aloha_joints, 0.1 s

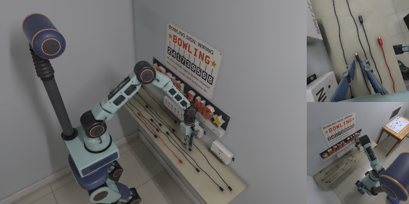R joints 4 48 -18 97 6 35 71, 522 -205 41, -1 -17 -98, -100 4 1, 22. Torso joints 376. Base. Camera -145 -784 1205, 41 60 -68, 83 -56 1
[0.071, 0.830, -0.320, 1.698, 0.113, 0.606, 1.234, 0.16, 0.376, 0.000, 0.000, 0.000]

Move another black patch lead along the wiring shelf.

[0.079, 0.848, -0.314, 1.698, 0.116, 0.583, 1.228, 0.16, 0.376, 0.000, 0.000, 0.000]
